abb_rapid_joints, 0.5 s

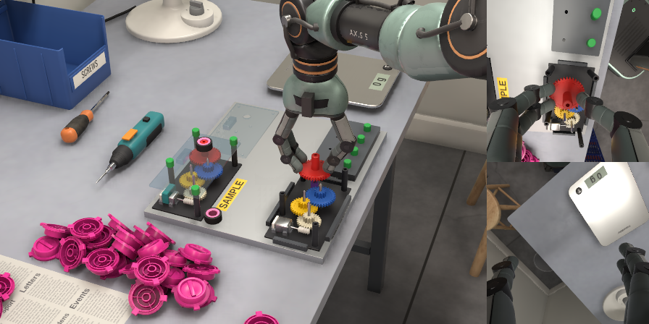R joints 57 -20 19 -11 -77 -70, 622 -18 216, 0 0 -100, 0 100 0, 126, tips 0 -75 146, 12 74 147, -12 74 147. L joints -21 25 100 24 -78 40, 292 360 76, -2 -1 -100, -81 -59 2, 26, tips 0 19 146, 12 -24 146, -12 -24 146. Torso joints 889. Base. Camera -415 923 735, 69 -43 -59, -55 -83 -4
T_ROB_R: MoveAbsJ [56.8,-20.4,18.7,-11.3,-77.5,-70.2], vmax, fine, tool0;
T_ROB_R: g_MoveTo 126.1;
T_ROB_R: Set_thumb [0.0,-74.9,145.6];
T_ROB_R: Set_index [11.5,73.6,146.7];
T_ROB_R: Set_middle [-11.5,73.6,146.7];
T_ROB_L: MoveAbsJ [-21.3,24.7,99.7,24.3,-78.4,40.0], vmax, fine, tool0;
T_ROB_L: g_MoveTo 26.4;
T_ROB_L: Set_thumb [0.0,19.4,145.6];
T_ROB_L: Set_index [11.5,-24.2,146.3];
T_ROB_L: Set_middle [-11.5,-24.0,146.5];
Set_torso [889.4];
Set_base [0.0,0.0,0.0];

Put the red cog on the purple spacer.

T_ROB_R: MoveAbsJ [56.8,-20.4,18.8,-11.3,-77.5,-70.2], vmax, fine, tool0;
T_ROB_L: MoveAbsJ [-20.1,22.8,95.6,22.9,-75.9,38.0], vmax, fine, tool0;
T_ROB_L: g_MoveTo 11.5;
T_ROB_L: Set_thumb [0.0,6.3,140.7];
T_ROB_L: Set_index [11.5,-14.4,143.4];
T_ROB_L: Set_middle [-11.5,-13.5,143.7];
Set_base [0.1,0.0,0.0];
